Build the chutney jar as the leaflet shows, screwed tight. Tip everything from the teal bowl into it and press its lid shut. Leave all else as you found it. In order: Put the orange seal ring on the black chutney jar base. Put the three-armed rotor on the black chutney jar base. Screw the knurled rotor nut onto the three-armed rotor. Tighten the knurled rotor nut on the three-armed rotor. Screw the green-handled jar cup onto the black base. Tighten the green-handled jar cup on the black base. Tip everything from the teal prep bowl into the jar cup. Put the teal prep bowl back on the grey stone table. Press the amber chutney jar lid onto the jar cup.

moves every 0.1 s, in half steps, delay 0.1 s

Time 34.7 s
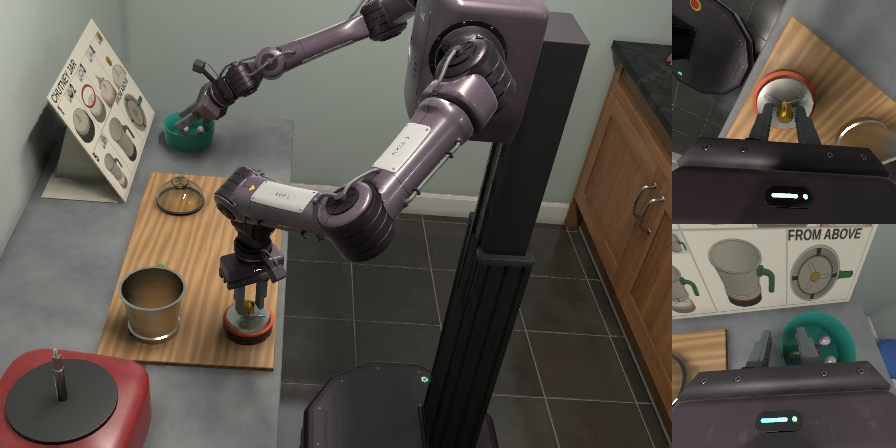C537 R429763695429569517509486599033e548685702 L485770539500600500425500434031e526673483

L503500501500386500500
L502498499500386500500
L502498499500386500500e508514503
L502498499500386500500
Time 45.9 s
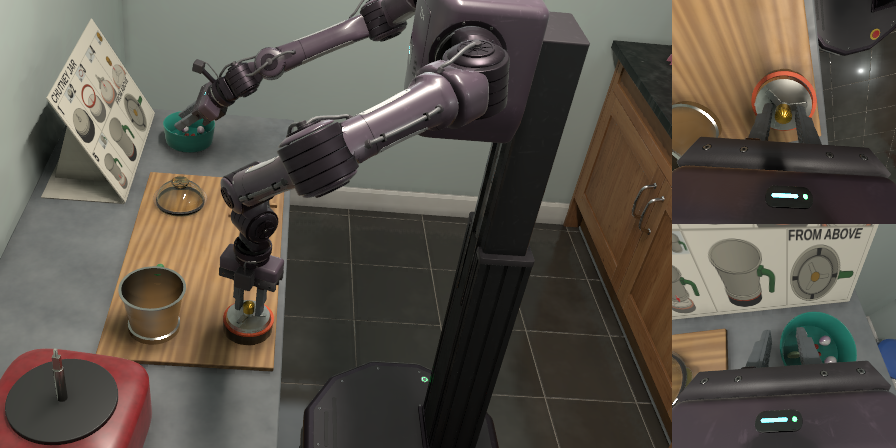C537 R429763695429569517509486599033e548685702 L485771539499600500598501481031e510651489

L504500498500392500500
L503500496500390500500
L503498496501388502500
L502498499501388502500
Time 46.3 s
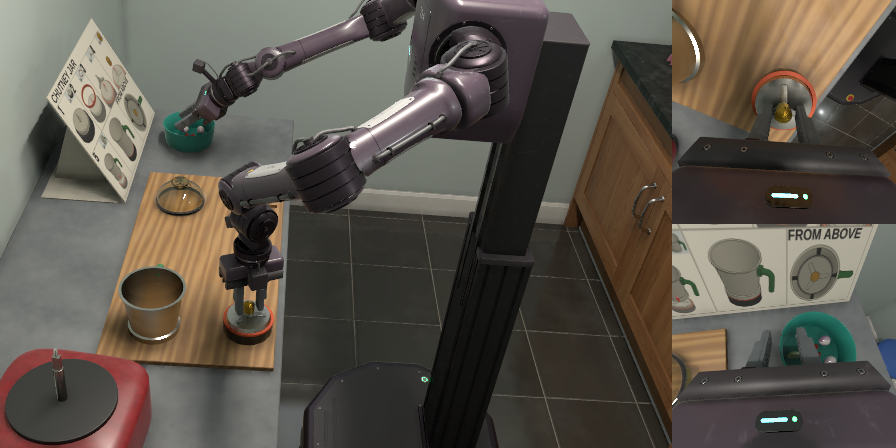C537 R429763695429569517509486599033e548685702 L485771539499600500580501560031e514657486

L503500501502390499500e510520497
L502500499500390500500
L502498499500388500500
L502498499500388500500
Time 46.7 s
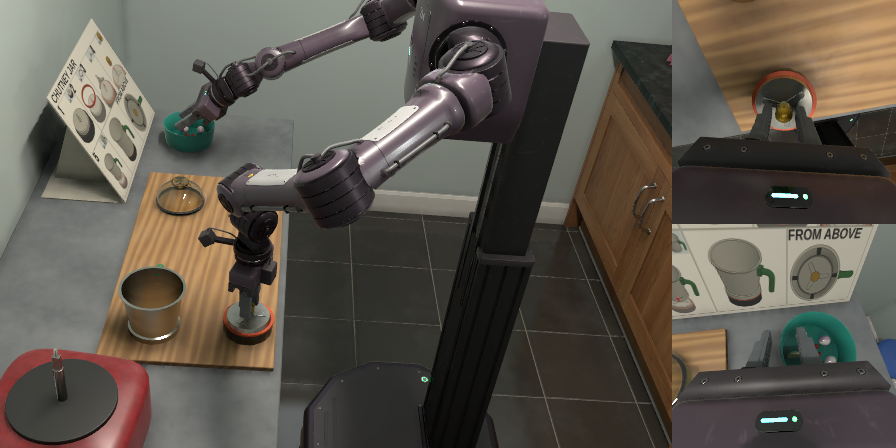C537 R429763695429569517509486599033e548685702 L485771539500600500508500600031e517661485

L504498498500388500500
L504500498500390500500
L502500499500390500500e509516500
L500498500500388500500
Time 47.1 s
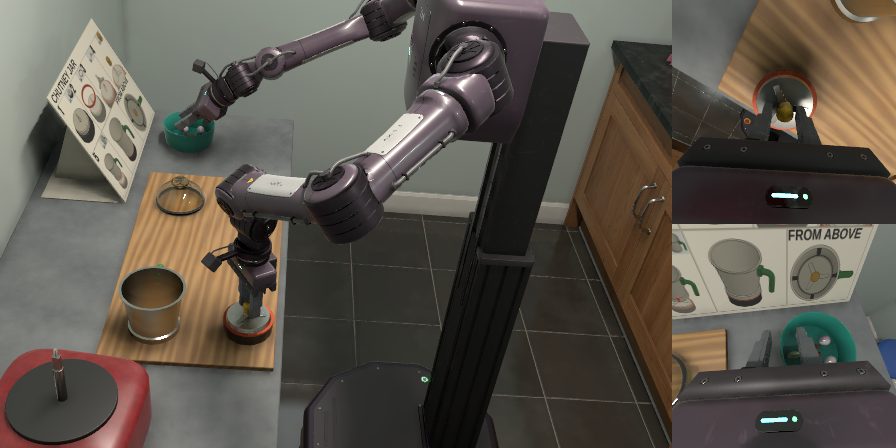C537 R429763695429569517509486599033e548685702 L485771539500600500431500572031e520666484

L500498500501388502500
L502500499501388502500
L504498498500390500500
L504498498500390500500e508514503
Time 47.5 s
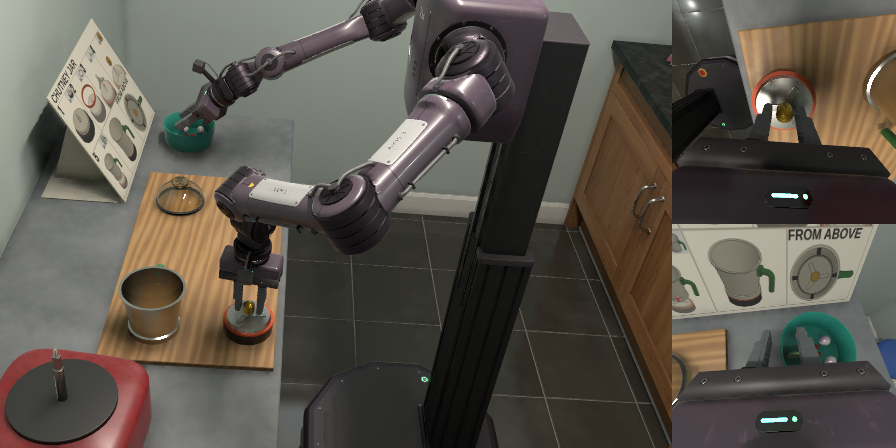C537 R429763695429569517509486599033e548685702 L485771539500600500400500496031e524670483

L502500499500388500500
L500498500502388499500
L503498501502390499500
L504498498500390500500
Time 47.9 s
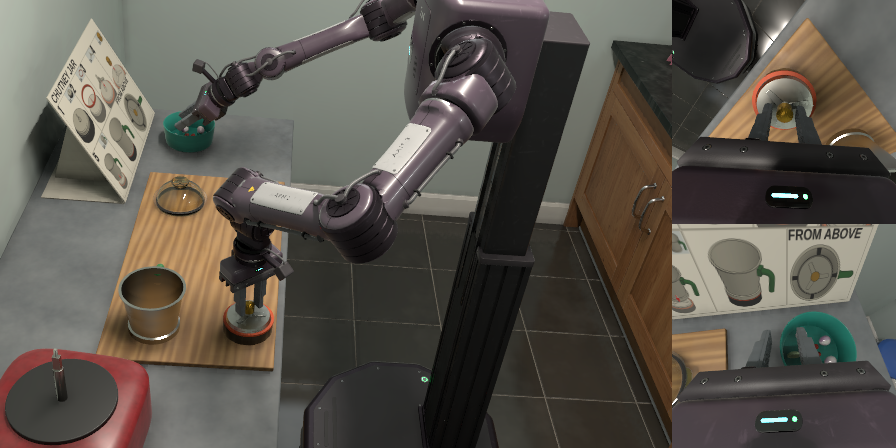C537 R429763695429569517509486599033e548685702 L485771539500600500437500422031e527674483

L502500499500388500500e509516504
L502500499500388500500
L502498499500388500500
L502498499500396500469
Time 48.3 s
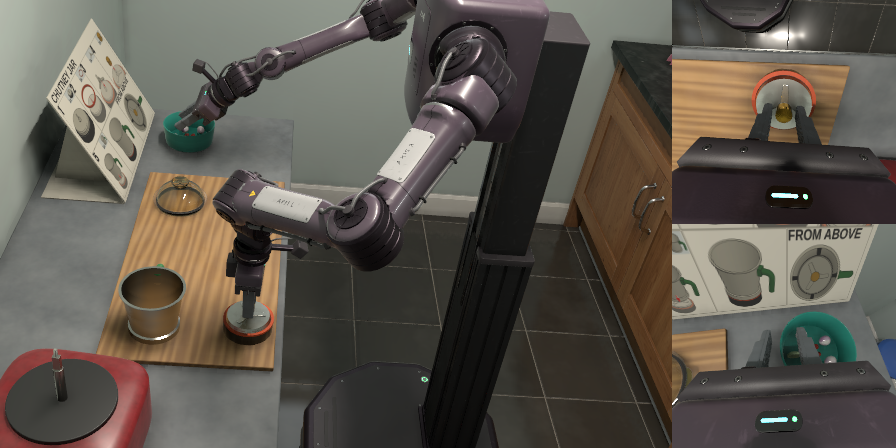C537 R429763695429569517509486599033e548685702 L485771539500600500517500401031e530678484

L502500499500434500500
L502500499501476502500
L502498499
L502498499500500500500
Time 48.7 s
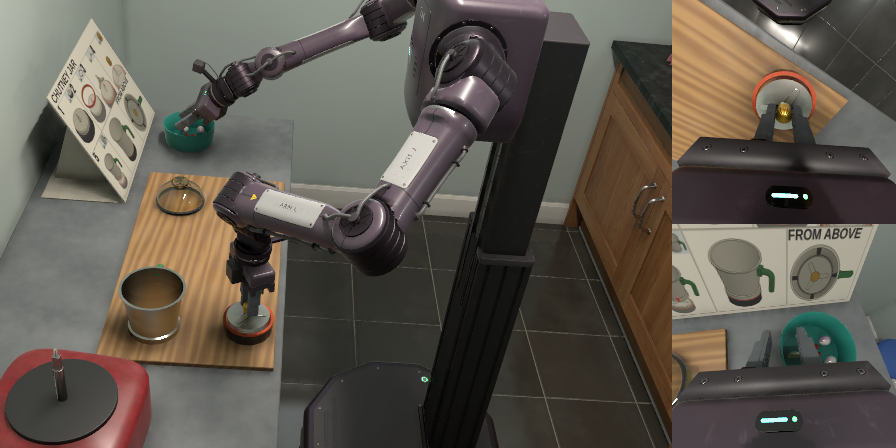C537 R429763695429569517509486599033e548685702 L485771539499600500545501411021e531679484

hold
hold
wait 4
L503496501
hold
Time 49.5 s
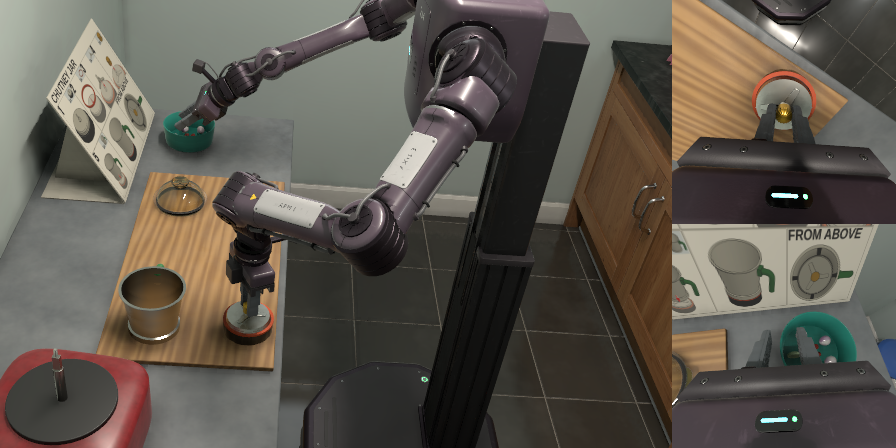C537 R429763695429569517509486599033e548685702 L485771539500600500545500411021e531679484

hold
L502498499
hold
L502498499500508500500
L502500499500550500500e487488500
L502502499500594500500
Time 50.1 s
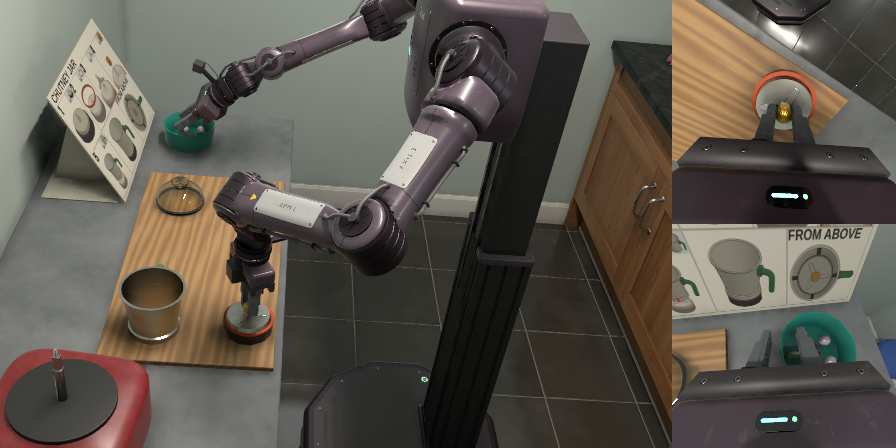C537 R429763695429569517509486599033e548685702 L485771539500600500538500408021e530678484

L502502499500612500500
L502502499500616500500
L502502499500616500500
L503502501500616500500e480480501
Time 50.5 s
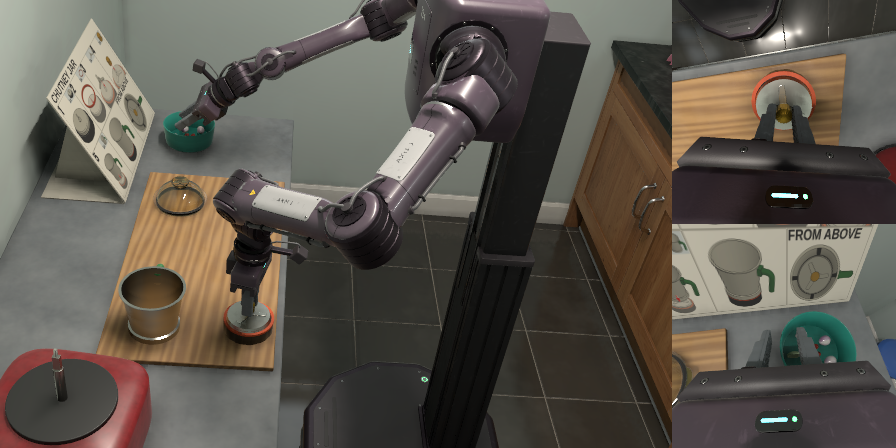C537 R429763695429569517509486599033e548685701 L485771539500600500456500410021e527675484

L503502501500616500500
L503502501500616500500
L503502501500618500500
L503502501500618500500
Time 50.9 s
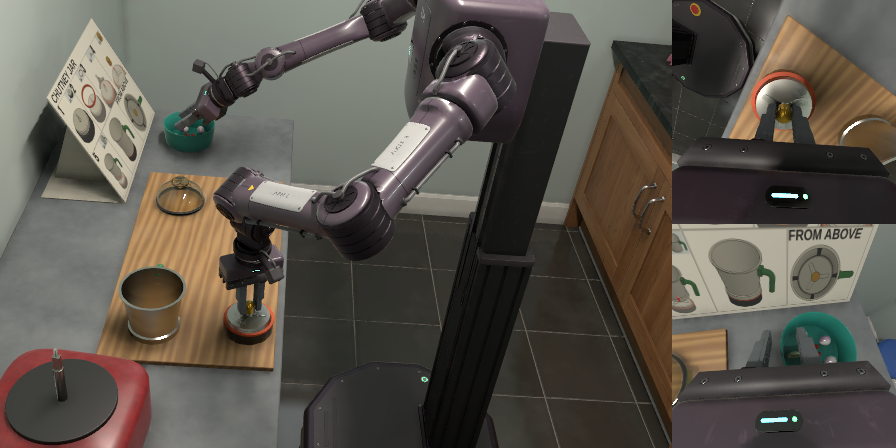C537 R429763695429569517509486599033e548685702 L485771539500600500403500477021e523670484

L504502500500618500500e480480506
L504502500500610500500
L504502498500568500500
L504502498500524500500
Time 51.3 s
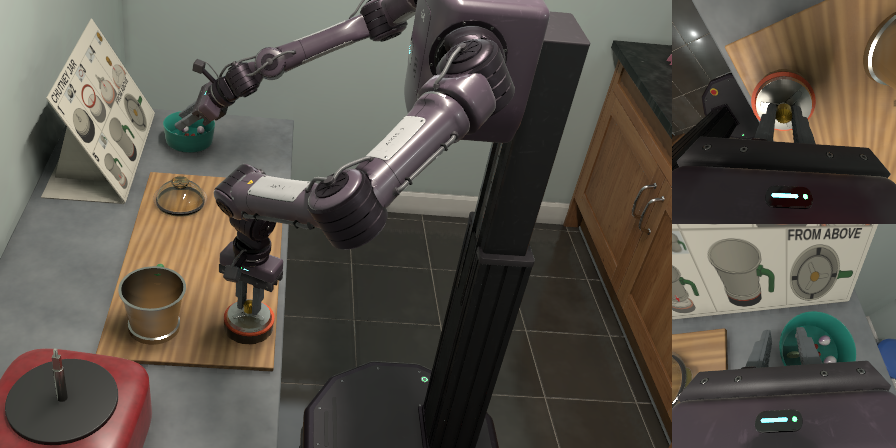C537 R429763695429569517509486599033e548685702 L485771539500600500416500555021e521667484

hold
L502500499500498500500
hold
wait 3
L502504499500520500500
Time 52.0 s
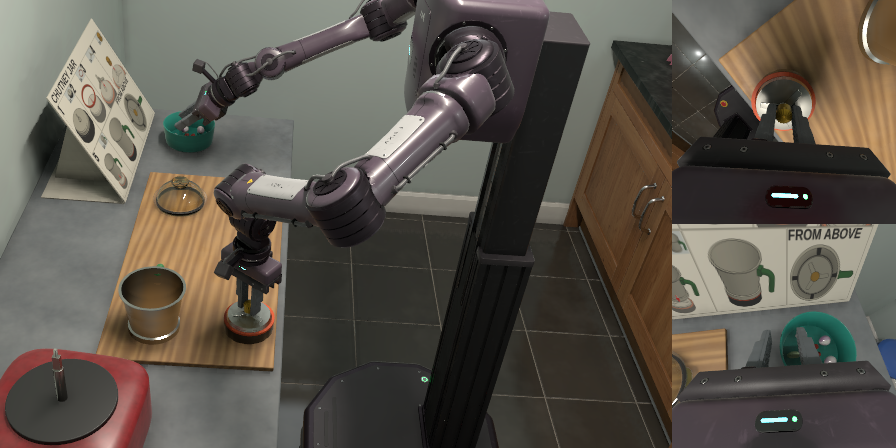C537 R429763695429569517509486599033e548685702 L485771539500600500419500558021e520667484

L502506499500540500515
L504504498500532500500
L503500496500514500500
L503498496
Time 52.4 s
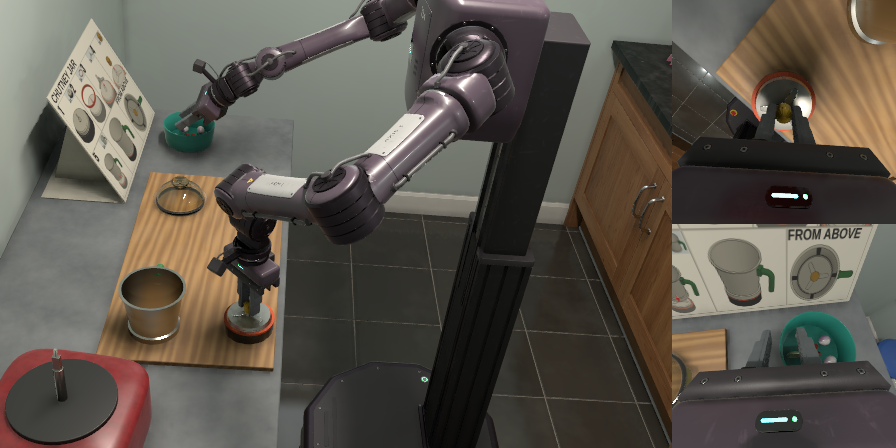C537 R429763695429569517509486599033e548685702 L485771539500600500431500573021e520666484

hold
hold
hold
hold
